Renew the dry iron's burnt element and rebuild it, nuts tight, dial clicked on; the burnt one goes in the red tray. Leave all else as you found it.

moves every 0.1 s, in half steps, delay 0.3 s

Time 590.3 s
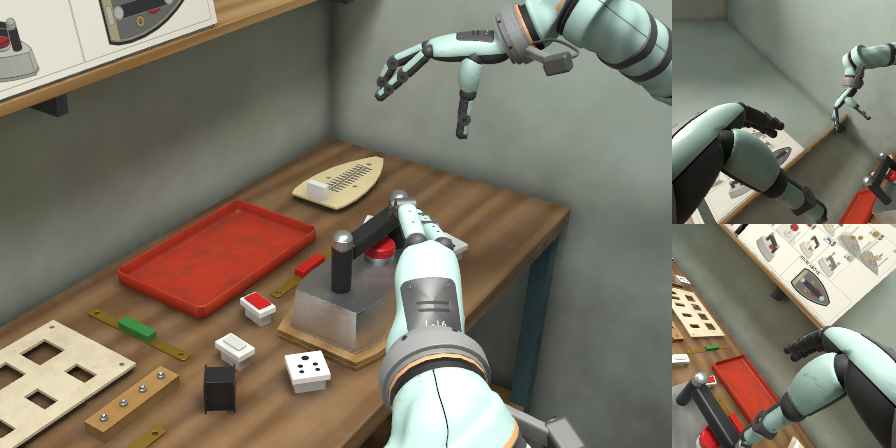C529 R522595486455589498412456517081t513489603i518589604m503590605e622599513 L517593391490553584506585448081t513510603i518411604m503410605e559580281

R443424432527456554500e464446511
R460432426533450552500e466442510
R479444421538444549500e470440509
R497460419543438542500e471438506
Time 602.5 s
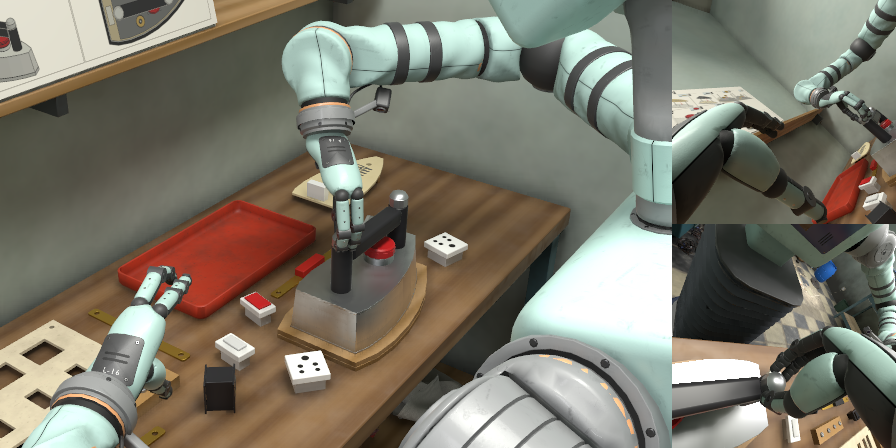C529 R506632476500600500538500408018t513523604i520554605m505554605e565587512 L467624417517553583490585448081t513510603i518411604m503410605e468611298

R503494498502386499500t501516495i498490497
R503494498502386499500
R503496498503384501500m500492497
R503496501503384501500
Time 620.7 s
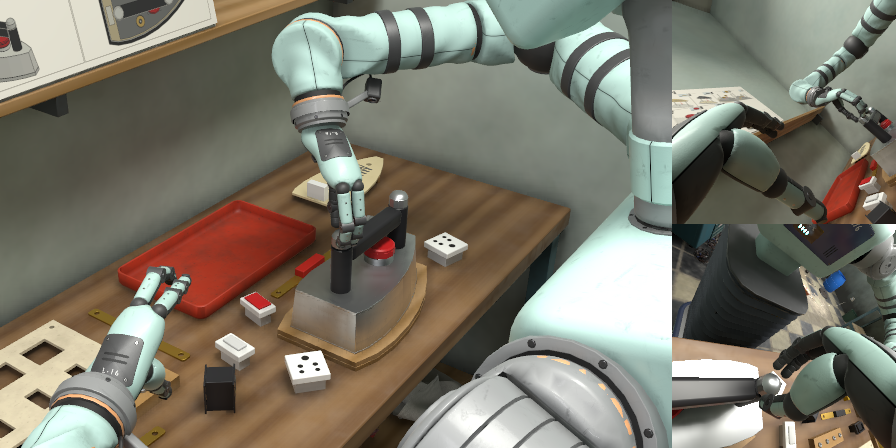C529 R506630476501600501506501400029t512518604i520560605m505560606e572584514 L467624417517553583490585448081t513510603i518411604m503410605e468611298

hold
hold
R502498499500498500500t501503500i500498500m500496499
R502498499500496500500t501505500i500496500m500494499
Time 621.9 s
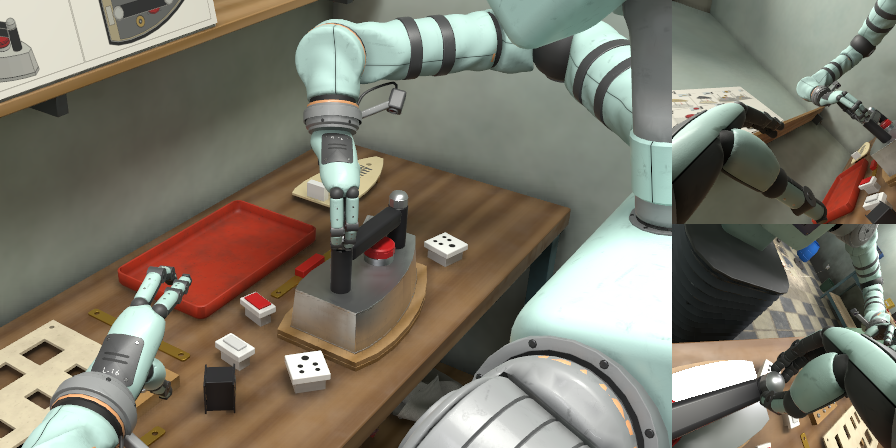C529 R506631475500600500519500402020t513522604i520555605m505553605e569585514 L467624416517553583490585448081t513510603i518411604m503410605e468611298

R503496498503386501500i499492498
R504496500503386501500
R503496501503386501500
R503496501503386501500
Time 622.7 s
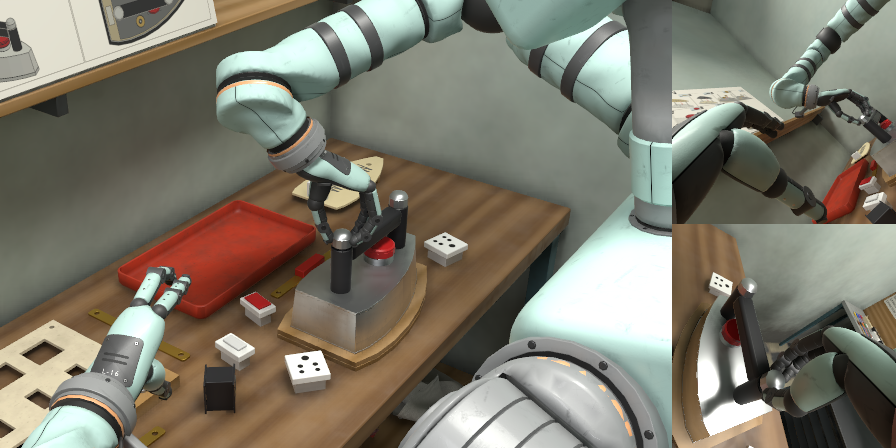C529 R506631475500600500595500533016t513525604i520555605m505553605e545563494 L467624416517553583490585448081t513510603i518411604m503410605e468611298

R501496502501384502500
R500496500498384501500
R500496500498386501500
R500496500500388500500
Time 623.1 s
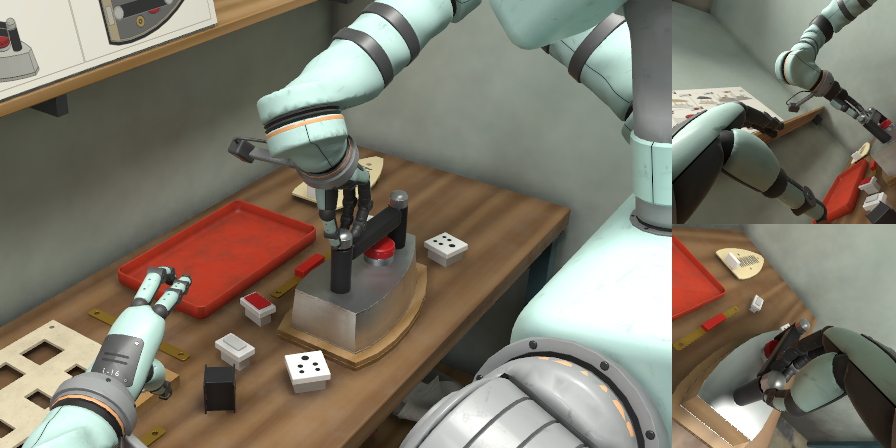C529 R506631475500600501536499593016t511525604i520554605m506553605e550553492 L467624416517553583490585448081t513510603i518411604m503410605e468611298

R502496499500388500500t504513496
R501496497498388501500
R502496499497388499500
R502496499499386498500
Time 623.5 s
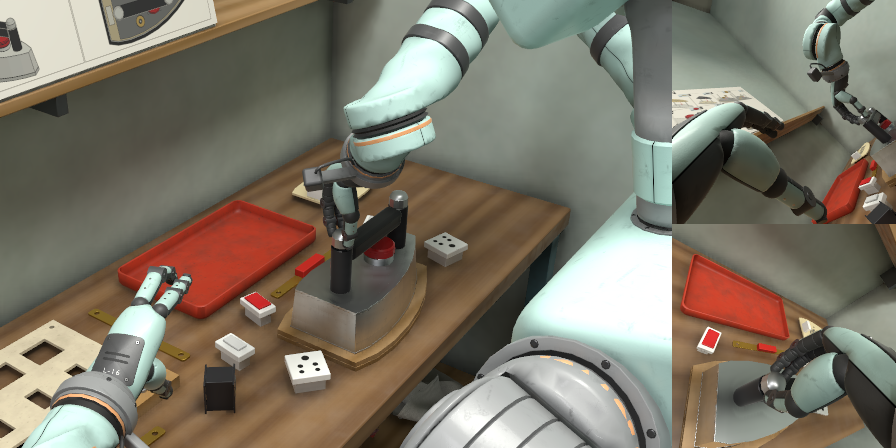C529 R506631476500600501451499587016t511525604i520554605m506553605e564550499 L467624417517553583490585448081t513510603i518411604m503410605e468611298

R502496496500386500500t504514496m499492497
R502496496498394501500
R501496497498434501500e527504505
hold
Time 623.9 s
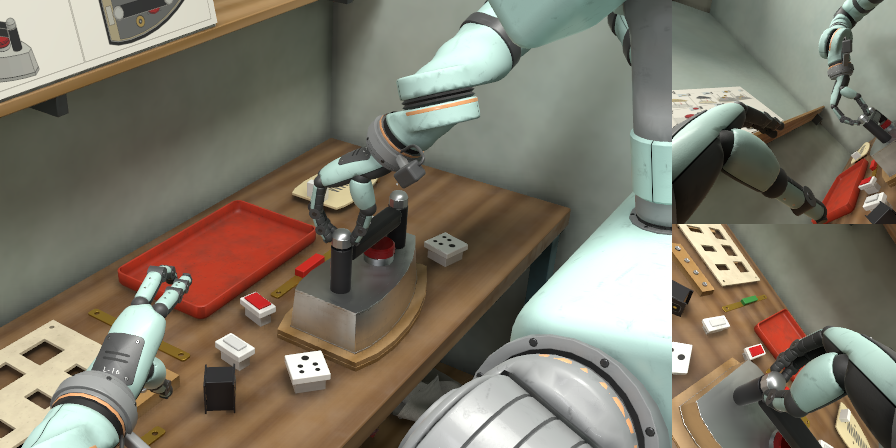C529 R506631476501600501402500519016t512524604i520554605m506553605e585556509 L467624417517553583490585448081t513510603i518411604m503410605e468611298

hold
Rt501513496i499494498m500494497
Rt501510497i499496499m500495498
R502494496500516500500t500504499i500498499m500498499
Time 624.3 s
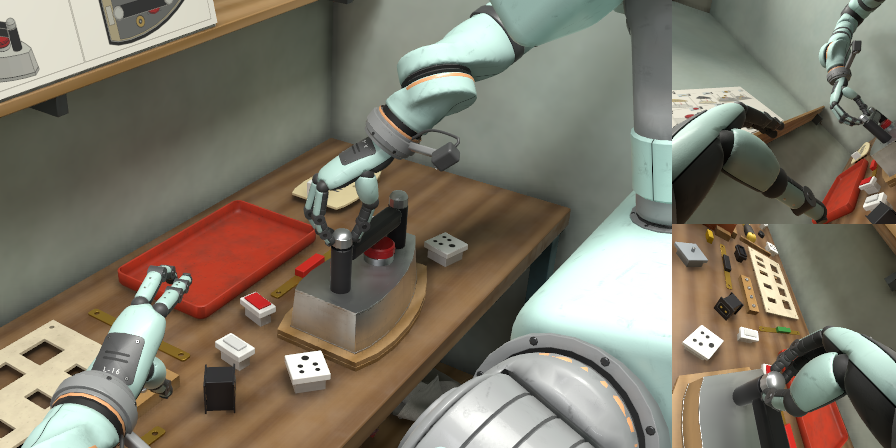C529 R506631476500600501400500490016t514524604i520553605m505552605e589557509 L467624417517553583490585448081t513510603i518411604m503410605e468611298

R502492496499536498500t500499500i500501500m500501500
R502488496499566498500i500501500m500501500
R501486497500594500500t501498500i500502500m500502500
R499488498501608502500t501498500i500502500m500502500e417466470
R499494498501610502500t500496500i500503500m500503500
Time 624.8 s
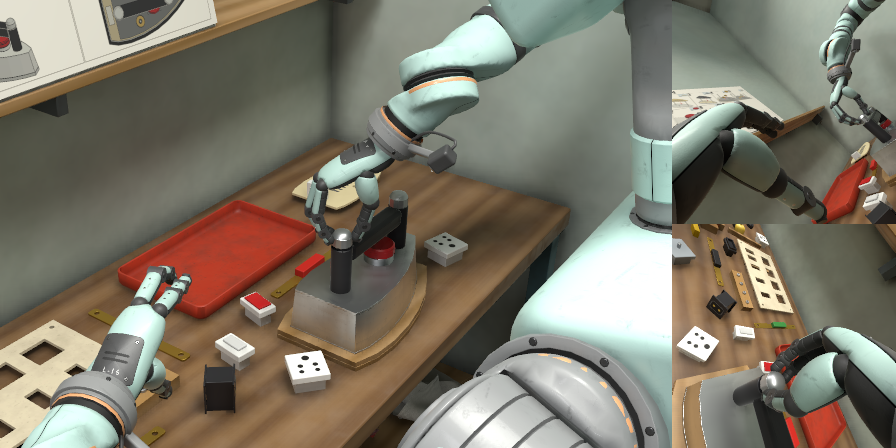C529 R506630476501600500400501509019t513523604i520555605m505554605e586556509 L467624417517553583490585448081t513510603i518411604m503410605e468611298

R500496500503610501500i500503500m500505500
R502498499503610501500
R502496499503610501500i500502500
R503496501502610499500m501501500
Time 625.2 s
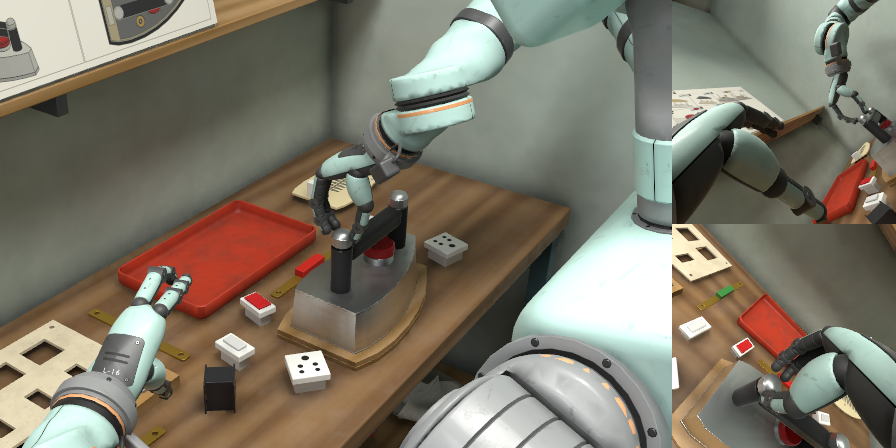C529 R506629475500600499436501576024t514521604i520557605m505557605e568550501 L467624416517553583490585448081t513510603i518411604m503410605e468611298

R504496500502610499500
R503498498503610501500t499499500
R502498499501608502500
R503498501500606500500
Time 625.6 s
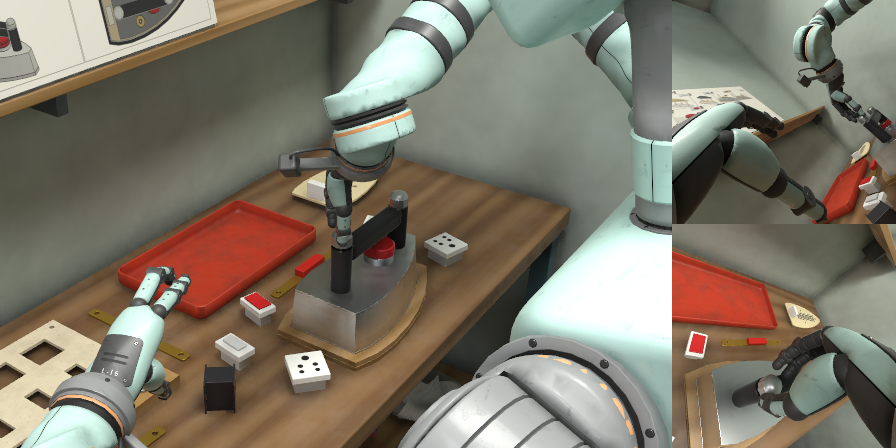C529 R505629476500600499512500599028t513519604i520560605m505560605e552550492 L467624416517553583490585448081t513510603i518411604m503410605e468611298

R504498500500606500500
R504498500500606500500
R503498501500606500500
R503498501500606500500
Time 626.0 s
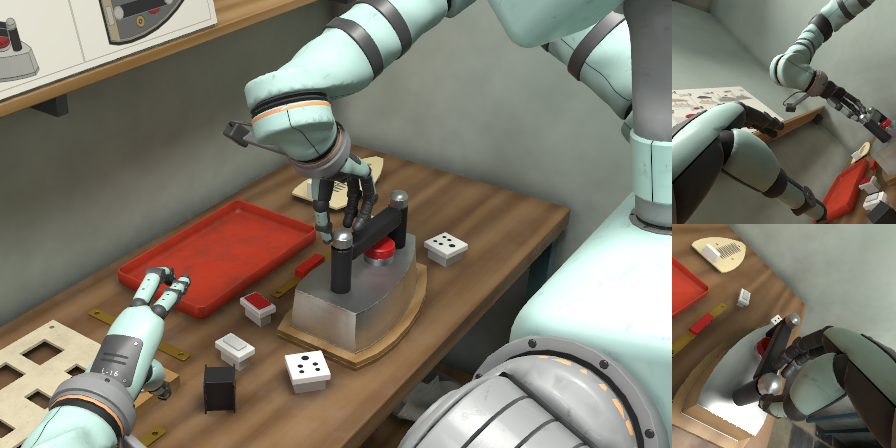C529 R505629475500600500581500559029t513518604i520560605m506560605e546557492 L467624416517553583490585448081t513510603i518411604m503410605e468611298

R503498501500606500500
R504498502498606501500
R506498501498606501500
R506498501498606501500
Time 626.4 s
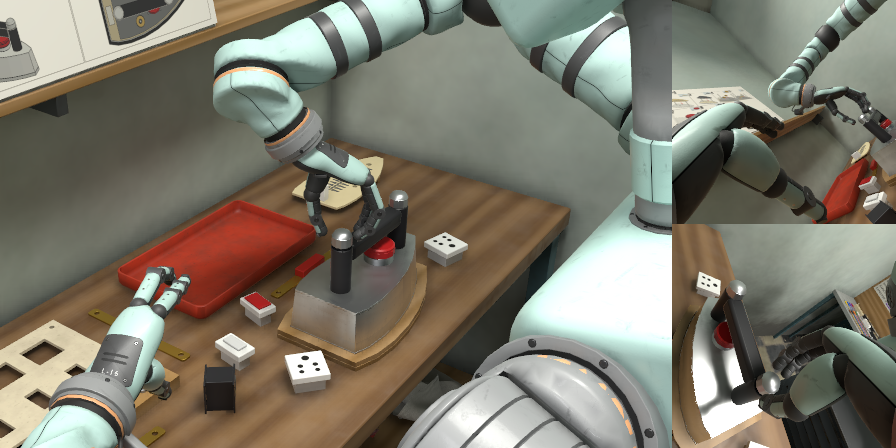C529 R505629475500600501598500481029t513518604i520560605m506560605e549568499 L467624416517553583490585448081t513510603i518411604m503410605e468611298

R503498501499606503500
R503500501501606502500
R504504500499606503500
R503508498499600503500
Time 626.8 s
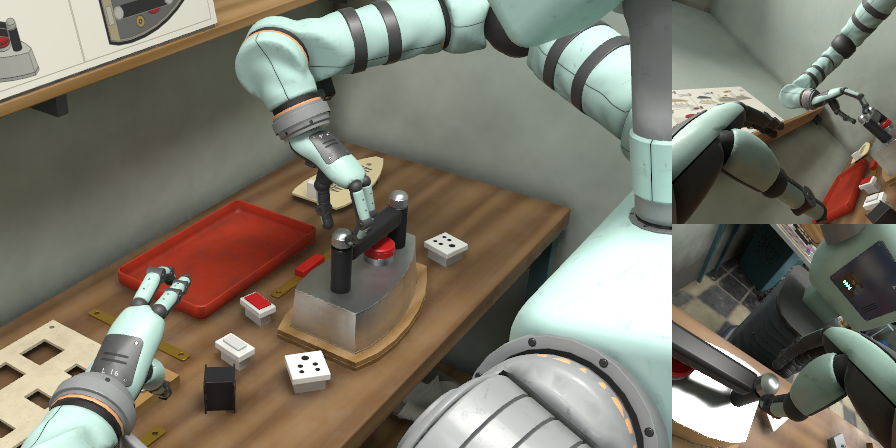C529 R506629475500600501554500416029t513518604i520560605m506560605e563579510 L467624417517553583490585448081t513510603i518411604m503410605e468611298

R502504499497562502500
R502500499
R501500497499502503500
R501498497501500502500
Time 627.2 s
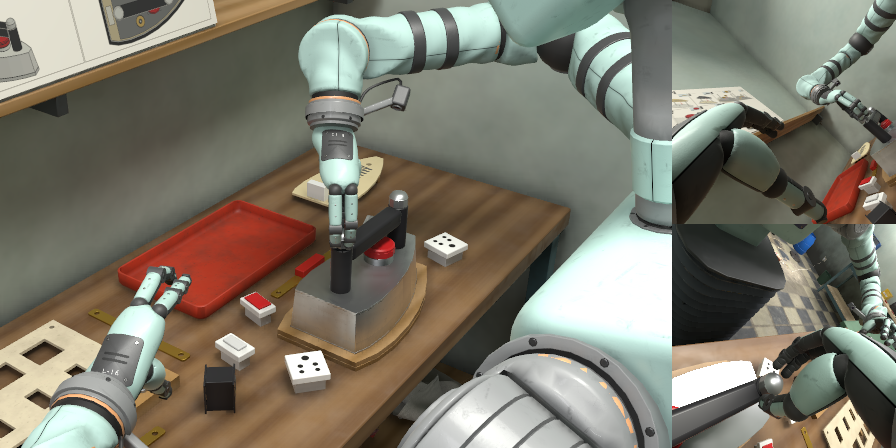C529 R506630475501600501483501402029t512518604i520560605m506560605e578583516 L467624417517553583490585448081t513510603i518411604m503410605e468611298

hold
hold
hold
hold
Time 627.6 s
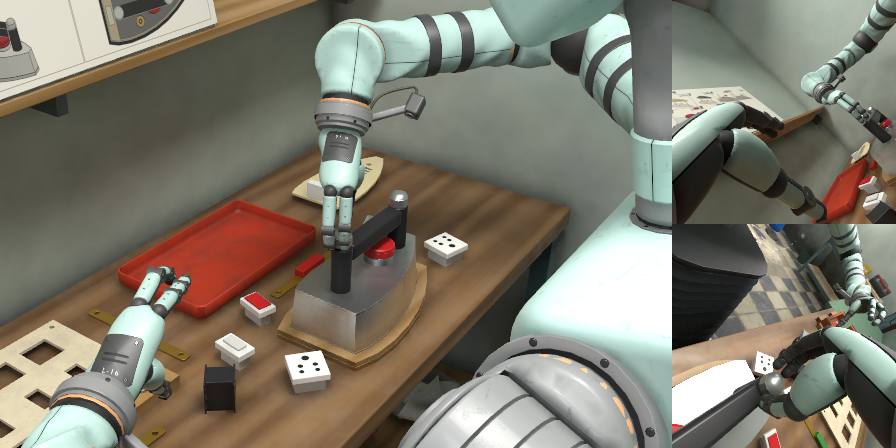C529 R506630475500600500479500402029t512518604i520560605m506560605e579583516 L467624417517553583490585448081t513510603i518411604m503410605e468611298

R502498499500498500500t500505500i500496500m500495500
R502498499500496500500
R502498499500492500500i500496500m500495500
R503498501500486500500t500501500i500496500m500495500
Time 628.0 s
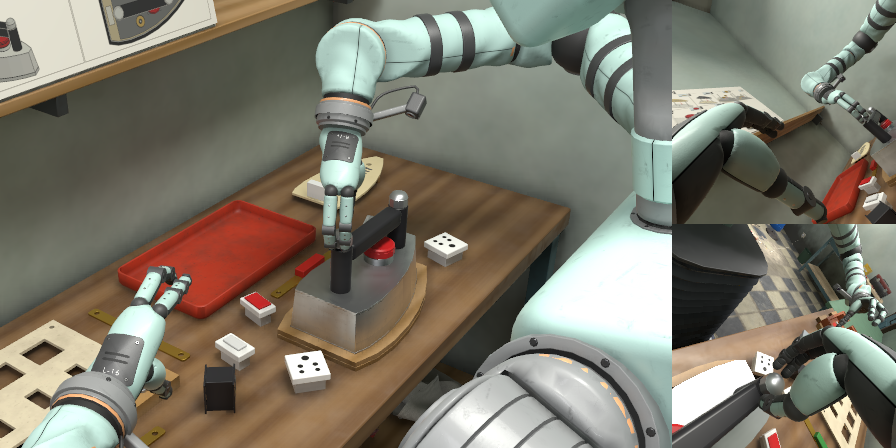C529 R506630475500600500480500402026t513520604i520558605m506558605e578583516 L467624417517553583490585448081t513510603i518411604m503410605e468611298

R503498501500472500500t500499500i500496500
R502498499500456500500t500501500i499500500m500499500
R502498499503426501500t501507498i499499499m500498498
R502498499503400501500t501512497i499496499m500496498
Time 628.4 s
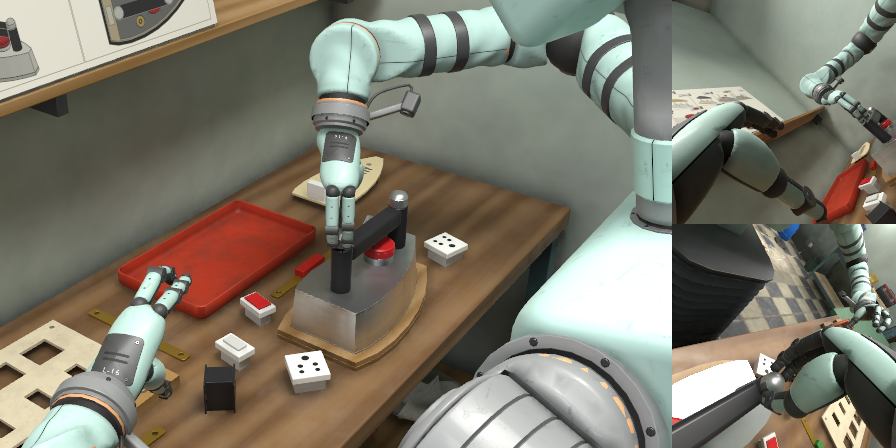C529 R506631475500600500492500400020t513522604i520555605m506554606e575584515 L467624417517553583490585448081t513510603i518411604m503410605e468611298

R502496499500388500500t501514496i499494498m499493497
R502496499500386500500t500514496i499494498
R502496496502386499500i499493498m499492497
R502496496503384501500t499513496
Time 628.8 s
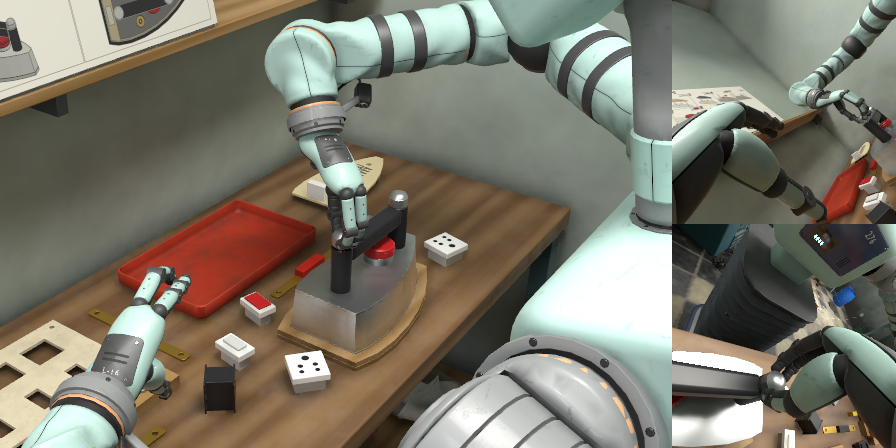C529 R506631476499600500557500418017t514524604i520554605m505554605e560580509 L467624417517553583490585448081t513510603i518411604m503410605e468611298

R502496499503384501500
R502496499502386499500
R502496499502386499500
R502496499503384501500
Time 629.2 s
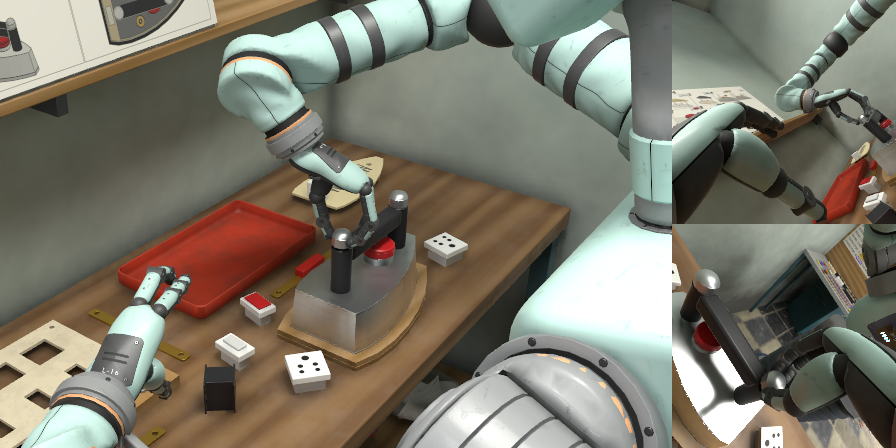C529 R506631475499600500599501490016t515525604i520554605m504553605e548568499 L467624417517553583490585448081t513510603i518411604m503410605e468611298

R503496501501384502500
R503496501500384500500t497513496
R502496499500384500500
R502496499501386502500
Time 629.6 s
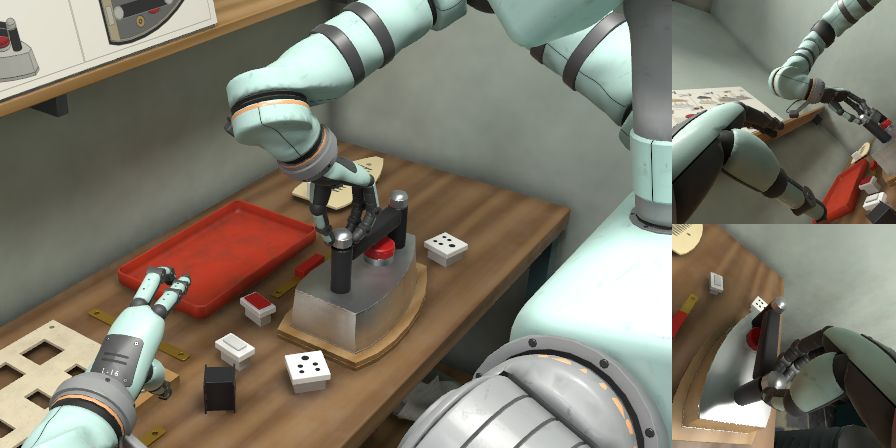C529 R506631475500600500572500569016t514525604i520554605m504553605e546557492 L467624416517553583490585448081t513510603i518411604m503410605e468611298

R503496501500388500500
R504496500500388500500
R504496500498386501500
R503496501498386501500
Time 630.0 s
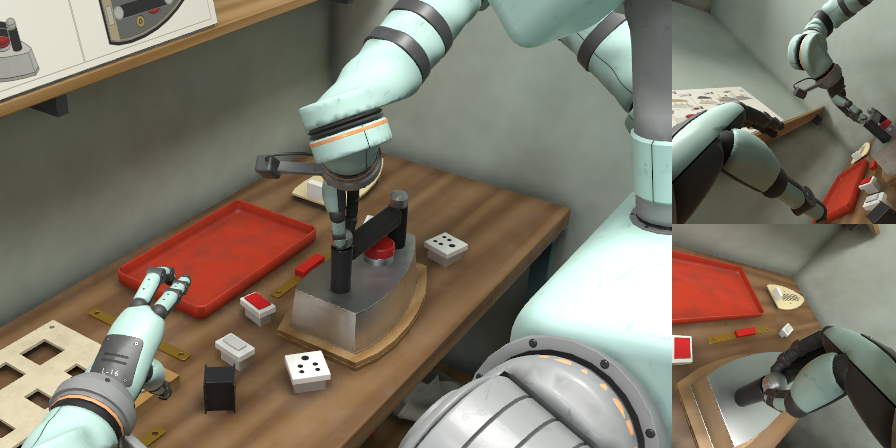C529 R505631475500600501493499600016t512525604i520553605m504553605e555550494 L467624416517553583490585448081t513510603i518411604m503410605e468611298

R503496501498388501500
R503496501497388499500
R503496501499386498500
R503496501498394501500
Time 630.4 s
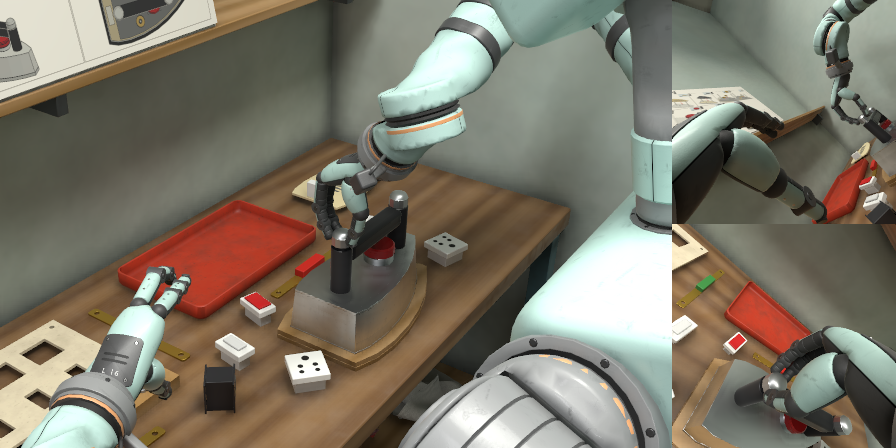C529 R506631475500600501419500559016t511525604i520553605m504554605e575552505 L467624417517553583490585448081t513510603i518411604m503410605e468611298

R501496502497436502500
R501496502497478502500
hold
R500496500t501511497i500496499m501492497
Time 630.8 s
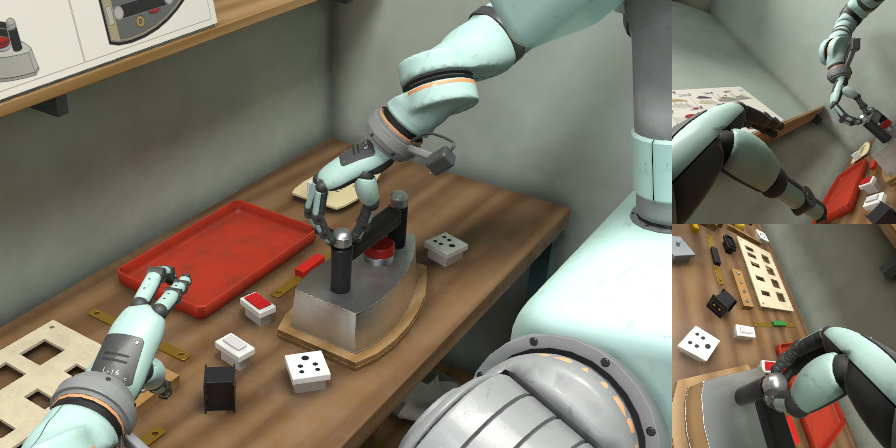C529 R506631475500600501400500490016t511525604i520553605m504554605e589557509 L467624417517553583490585448081t513510603i518411604m503410605e468611298

R500496500500504500500t500507498i500498499m501495498
R500494500500518500500t500502500i500499500m500498500
R502492499500536500500t499500500i500501500m499501500
R502488499500568500500t500499500i499501500m499501500e468484490
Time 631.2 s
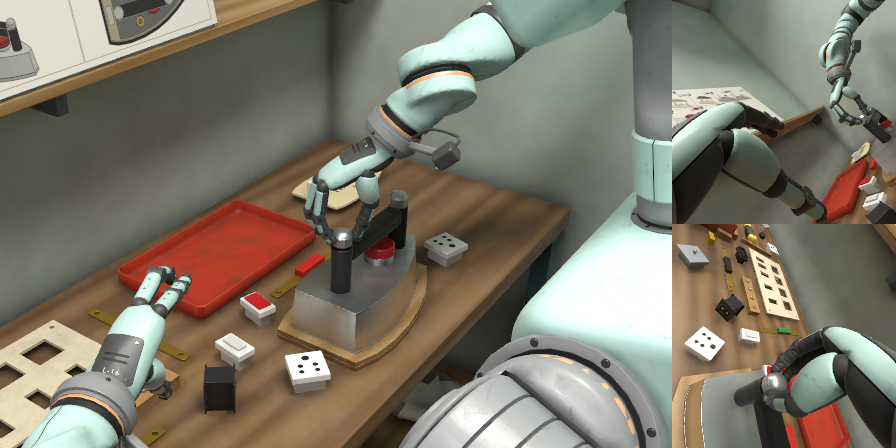C529 R506630475500600501400500491016t512524604i520552605m505553605e589557509 L467624417517553583490585448081t513510603i518411604m503410605e468611298

R502486499500596500500i499502500m499502500e438472477
R502490499501608502500t500498500i499502500m500502500e415466466
R502496499501612502500t500497500i500504500m500505500e401466456
R502496499500614500500t501497500i501504500
